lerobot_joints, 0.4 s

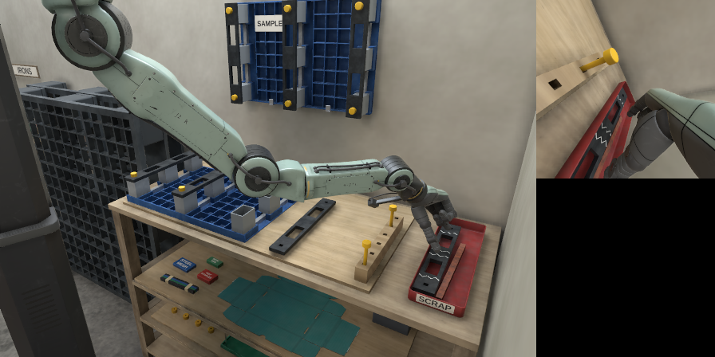R joints 24 38 52 11 -42 -61, 801 -314 883, 20 -50 -84, 94 35 1, 73, tips 19 -6 149, 20 119 150, 7 52 89, -13 48 79. Torso joints 705. Base. Camera -75 -790 1447, 51 76 -40, 83 -56 -3
{"j1.pos": 24.5, "j2.pos": 38.2, "j3.pos": 51.6, "j4.pos": 10.9, "j5.pos": -42.4, "j6.pos": -60.7, "grip.pos": 63, "thumb_x.pos": 19.3, "thumb_y.pos": -6.5, "thumb_z.pos": 148.8, "index_x.pos": 19.7, "index_y.pos": 118.5, "index_z.pos": 150.1, "middle_x.pos": 7.5, "middle_y.pos": 52.3, "middle_z.pos": 89.0, "ring_x.pos": -13.4, "ring_y.pos": 48.5, "ring_z.pos": 79.4, "t1.pos": 704.6, "forward.pos": 0.0, "left.pos": 0.0, "turn_left.pos": 0.0}

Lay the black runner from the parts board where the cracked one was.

{"j1.pos": 24.5, "j2.pos": 38.3, "j3.pos": 52.2, "j4.pos": 10.7, "j5.pos": -43.0, "j6.pos": -60.4, "grip.pos": 63, "thumb_x.pos": 19.3, "thumb_y.pos": -5.9, "thumb_z.pos": 148.8, "index_x.pos": 19.6, "index_y.pos": 119.0, "index_z.pos": 149.9, "middle_x.pos": 7.4, "middle_y.pos": 52.3, "middle_z.pos": 88.4, "ring_x.pos": -13.4, "ring_y.pos": 48.3, "ring_z.pos": 79.0, "t1.pos": 704.6, "forward.pos": 0.1, "left.pos": 0.0, "turn_left.pos": 0.0}
